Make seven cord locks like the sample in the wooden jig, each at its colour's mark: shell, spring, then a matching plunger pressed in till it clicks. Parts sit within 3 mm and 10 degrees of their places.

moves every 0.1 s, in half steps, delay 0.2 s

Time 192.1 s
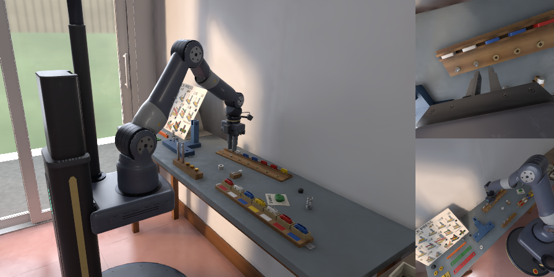C518 R532627595500600500563500423019e483518548

R500502500501500498500
hold
R499498497
hold
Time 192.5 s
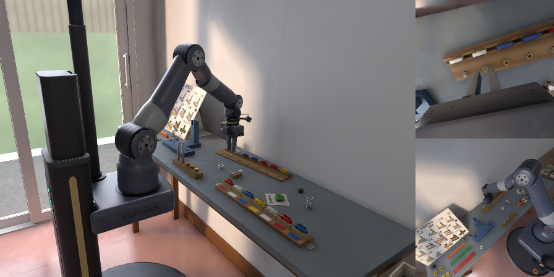C518 R532630599500600500564500423019e484521551

hold
R500498496
R498496495
hold
hold
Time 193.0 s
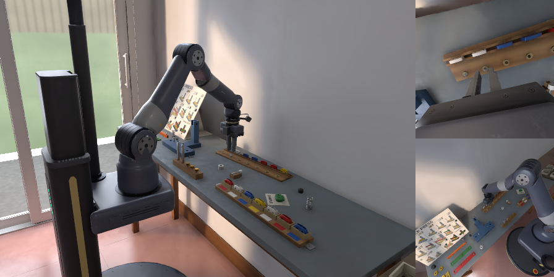C518 R532630599501600500564500423019e484521551

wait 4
R501506498
R501512498
R499514497
R499514497
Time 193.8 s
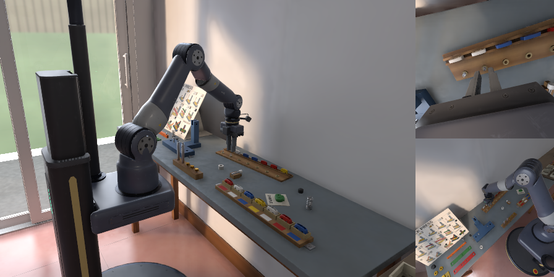C518 R531630599501600500564500423019e484521551

R498512499
R498508499
hold
R501500498
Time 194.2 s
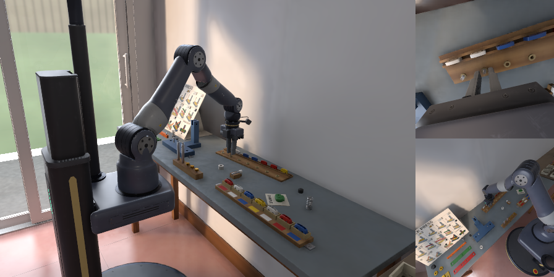C518 R531634599501600500564500423019e485522552

R501500498500498500488
hold
hold
hold
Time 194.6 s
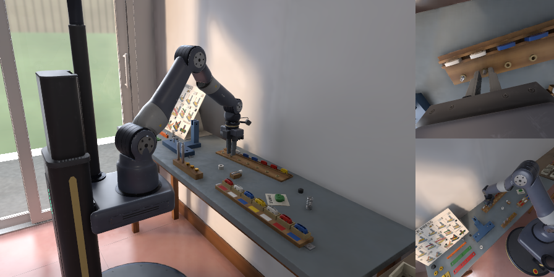C518 R532634599501600500564500423015e486523552

hold
hold
R499480497
R499464488500502500500
R500462446502504501500
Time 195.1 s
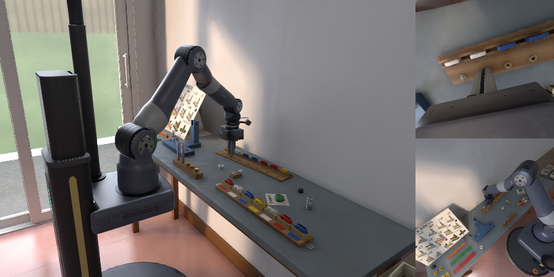C518 R532634599500600500564500423006e486523552

R499470402502504501500
R501476380500504500500
R500482377498504499500
R500486377500504500500
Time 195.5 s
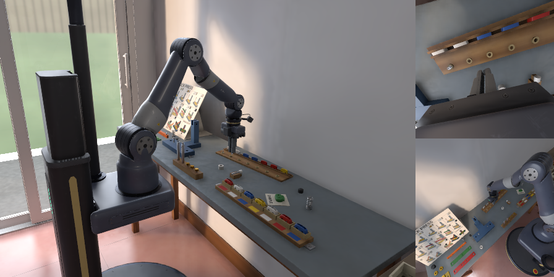C518 R532627585500600501562500422006e483516544

R500486377500504500500
R501488380500504500500
R502490378498504499500
R502490378498504499500
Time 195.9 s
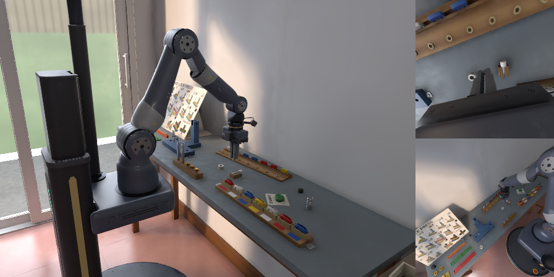C518 R532624558501600501560500420006e479508529

R500490377497504501500
R500492377499504502500
R501492380500504500500
R502492387498504499500
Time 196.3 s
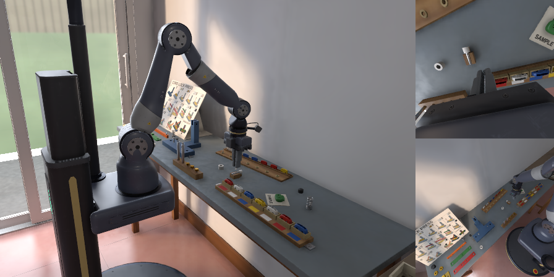C518 R532622532500600501558500418006e475504517

R502496401498504499500
R502508436498504499500
R501518476
R500514496
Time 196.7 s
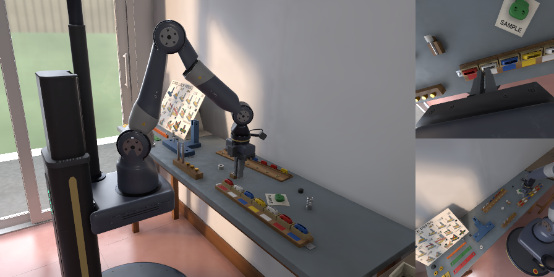C518 R532621509501600501555501417006e473502508

hold
hold
hold
hold
R501502503
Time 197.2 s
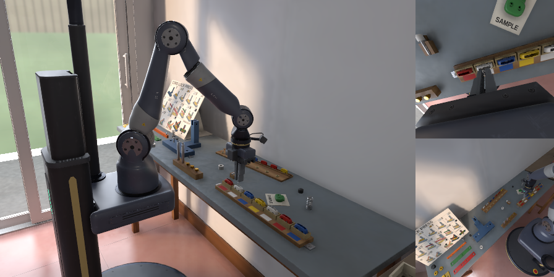C518 R532623508501600500555500416006e474503507

hold
hold
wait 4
R500508500
R500518500
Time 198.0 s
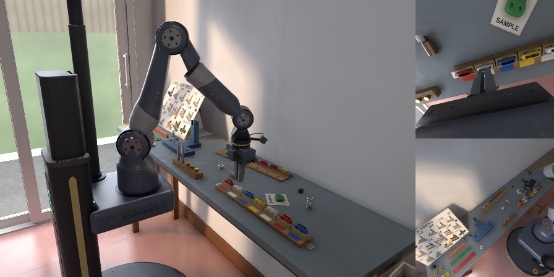C518 R532624508501600500555500416006e475503507

R498520499
R498516499
R500512500
R500510500
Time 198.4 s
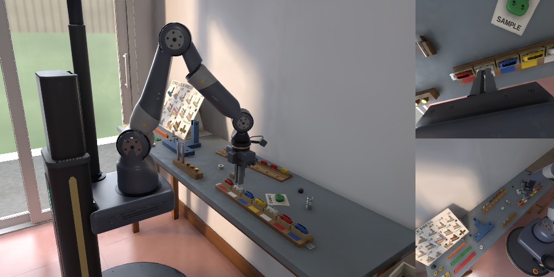C518 R532627508501600500555500416006e477504507

R500508500
R500506500
hold
hold
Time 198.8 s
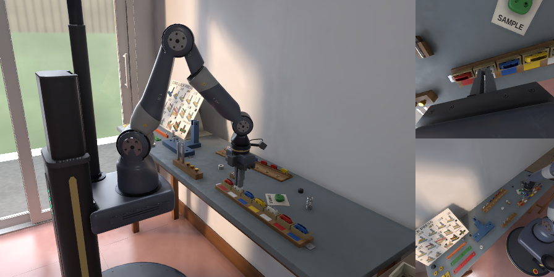C518 R532629508501600500555500416006e479505507

R500498500
R498494499
R498496499
R500502500
R501506498
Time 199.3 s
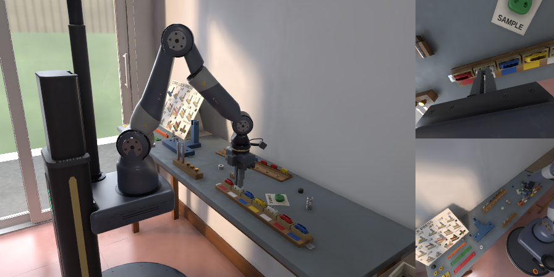C518 R532629508501600500555500416006e479505507

R500504500
R500504500
hold
hold
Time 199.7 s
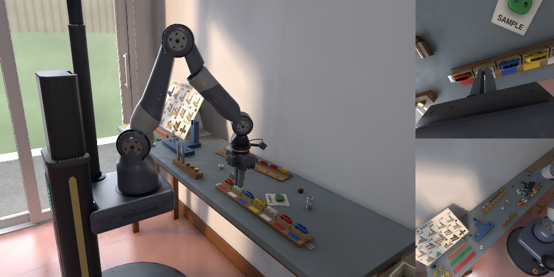C518 R532629508501600500555500416006e479505507

R498498499
R498494499
R500496500
R500502500
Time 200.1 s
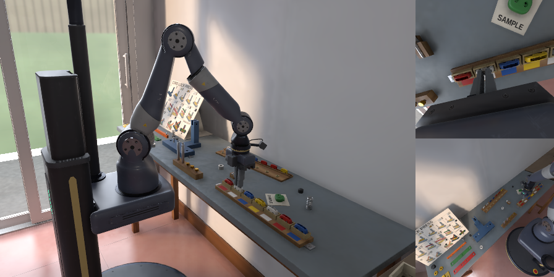C518 R532629508501600500555500416006e479505507

R500506500
R500506500
hold
hold
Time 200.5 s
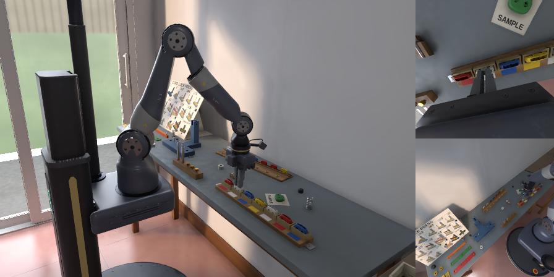C518 R532629508501600500555500416006e479505507

R500504500500500500509
hold
hold
hold
hold
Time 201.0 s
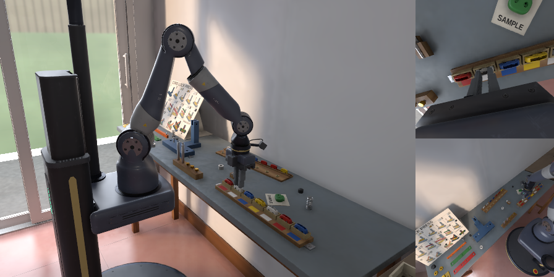C518 R532629508501600500555500416015e479505507

hold
R497488510
R497474530500498500500
R494474571500496500500
R489484608500496500503
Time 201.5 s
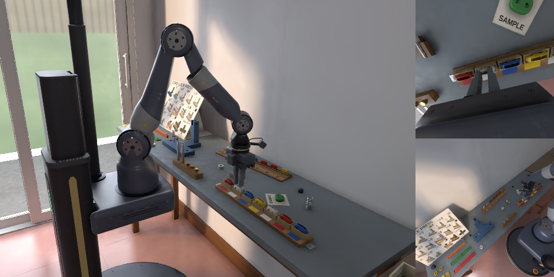C518 R532628510501600500555500416015e478505507

R487492625500496500500
R486494629502496501500
R487496630502496501500
R486498632502496501500
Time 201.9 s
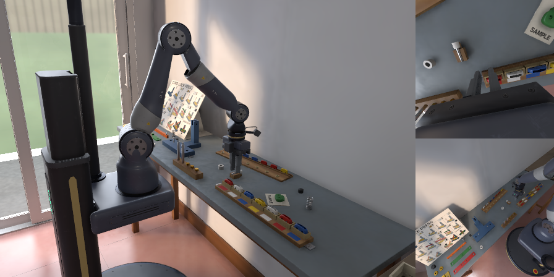C518 R530624533501600500557499418018e475504515

R486500629502496501500
R487502630
R487502630502496501500
R487504630
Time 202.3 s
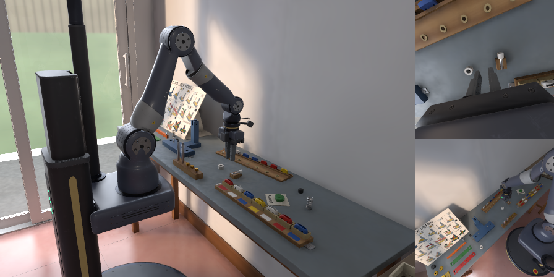C518 R527624561501600500560500420018e476506527

R488504628500496500500
R489506626
R488510619503496499500
R490514606503496499500
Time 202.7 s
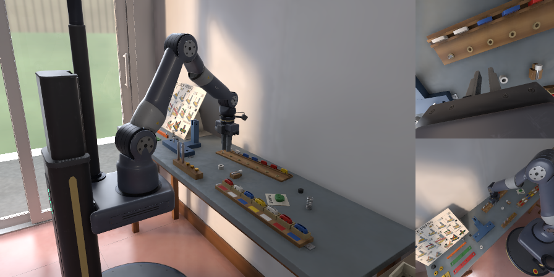C518 R524625589500600499562499421018e478512542

R492520570502496501500
R497524534
R500514509
R500504500
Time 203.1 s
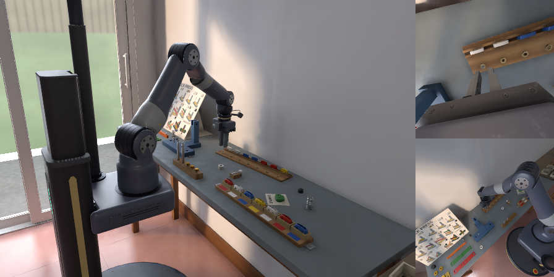C518 R523629609500600500564500423018e480520555

hold
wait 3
R499498497
hold
R500498496
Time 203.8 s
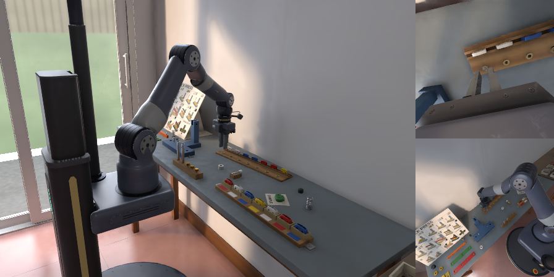C518 R523630610500600500564500423018e480522556

hold
R499498497
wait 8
R501504498
R500510500
R500514500
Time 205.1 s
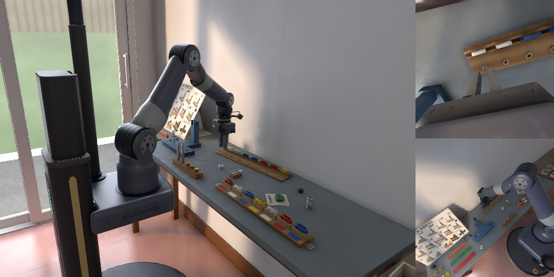C518 R522630609500600500564500423018e480522556

R499514497
R499512497
R499508497
hold
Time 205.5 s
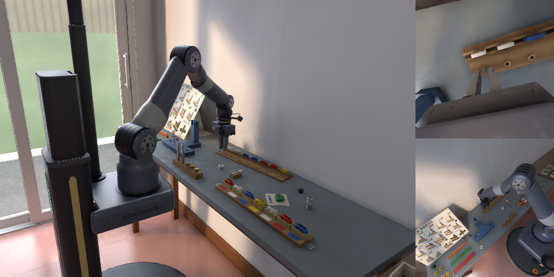C518 R523633609500600500564500423018e481523557

hold
R501498498500500500488
hold
hold
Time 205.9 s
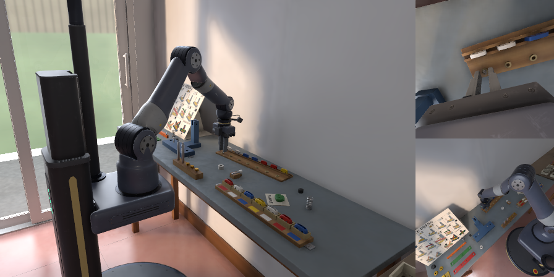C518 R523634609500600500564500423018e481524557

hold
hold
hold
R499482497
R499466488
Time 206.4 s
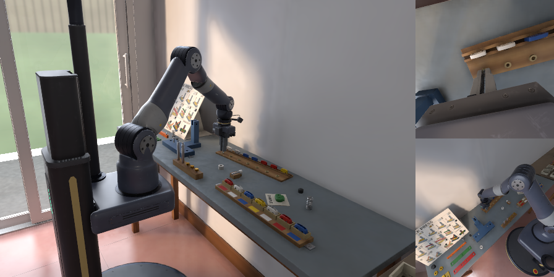C518 R523634609500600500564500423006e482524557

R499462448500502500500
R500468404500504500500
R501476385500506500500
R501482380
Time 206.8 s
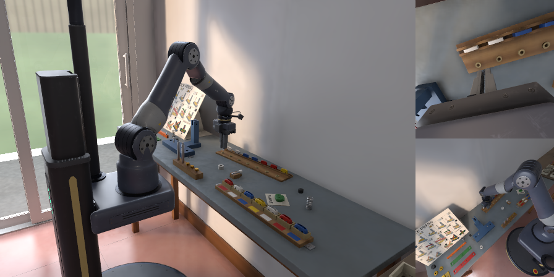C518 R523628602500600500563500422006e480519553

R502486378500504500500
R501486380500504500500
R502488383498504499500
R503490381498504499500
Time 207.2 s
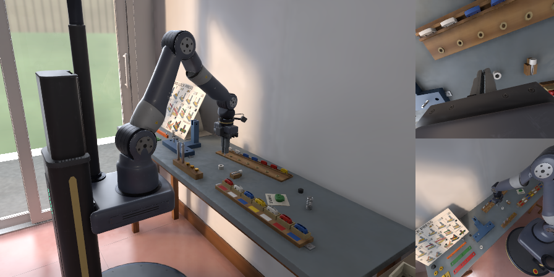C518 R523624576500600501560501420006e476510537

R502490378500504500500
R502490378500504500500
R501492380498504499500
R501492380
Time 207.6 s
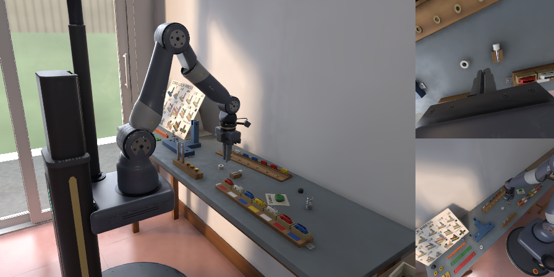C518 R523622550500600501558501418006e472504524

R502492387498504499500
R504496402
R501508438497504501500
R503518477
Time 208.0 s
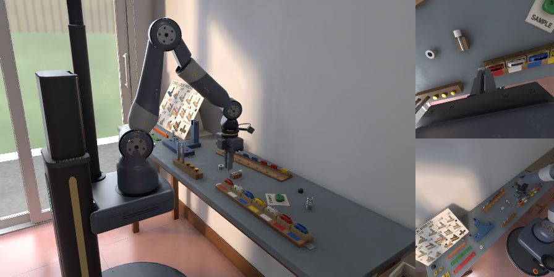C518 R523621525501600501556500417006e468501513

R502514496
R500504500500500500500
R500500500
hold
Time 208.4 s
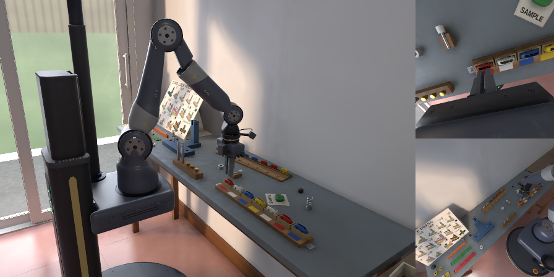C518 R524624520501600500554500416006e469501511

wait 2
R500500500
R501500503
hold
R500500500
hold
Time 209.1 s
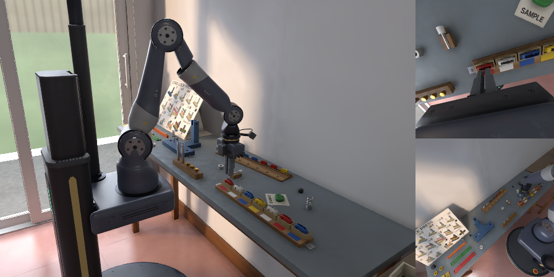C518 R524624520501600500554500416006e470501511

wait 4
R500510500
R500518500
R498518499
R498516499
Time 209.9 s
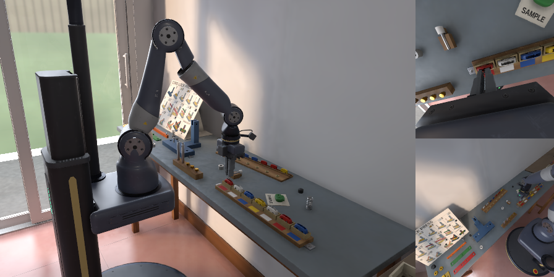C518 R524625520501600500554500416006e470502511

R500514500
R500510500
R500506500
R500506500
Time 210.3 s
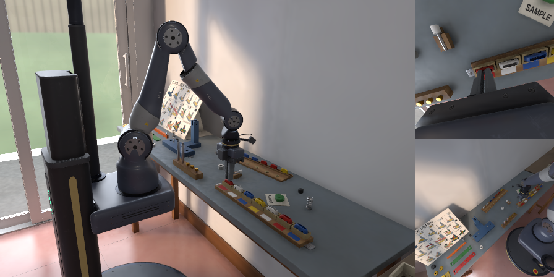C518 R524629520500600500554500416006e474503512

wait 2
R499498497
R499494497
R500496500
R500502500
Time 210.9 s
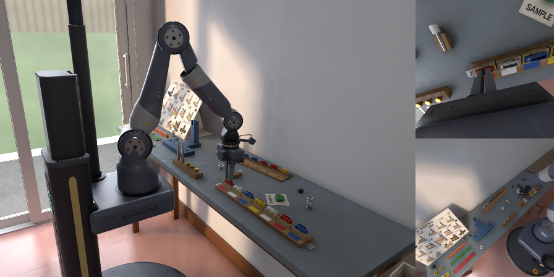C518 R524629520501600500554500416006e474503512

R500504500
R500504500
R500504500
hold
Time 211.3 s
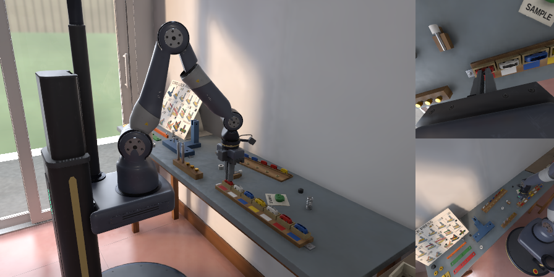C518 R524629520501600500554500416006e474503512

hold
R500504500500500500510
hold
hold
hold
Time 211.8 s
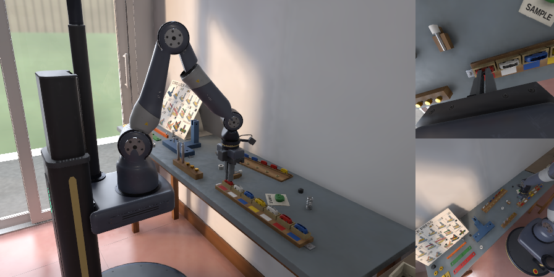C518 R524629520501600500554500416011e474503512

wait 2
R500490500500498500500
R504476502500492500500
R522468511500472500500
R539472519500452500503
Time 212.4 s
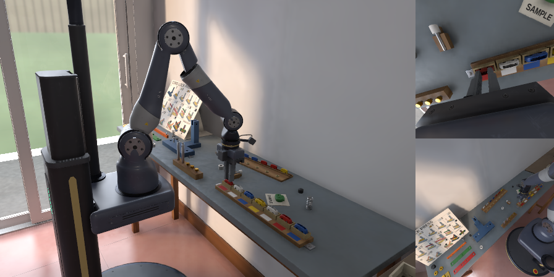C518 R524629520500600500555500416016e474503512

R551482527500446500500
R553488528500450500500
R546494525500460500500
R536496518500472500500
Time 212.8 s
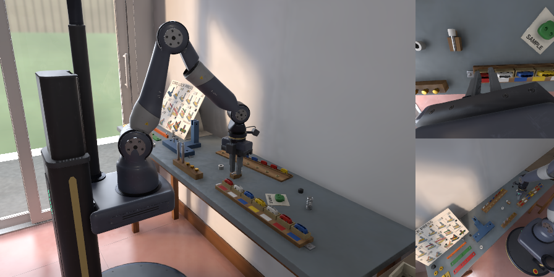C518 R532623524501600500577500436019e475503513

R518498509
hold
R500500500501500498500
hold
